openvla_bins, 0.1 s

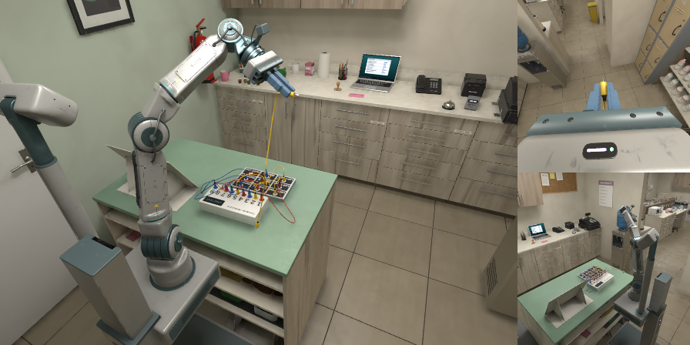R 80 -222 827, 70 71 -8, -58 50 -64, 11. Base. Camera 996, -6 -81 -58

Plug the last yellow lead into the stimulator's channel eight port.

128 128 128 128 128 128 0 128 128 128
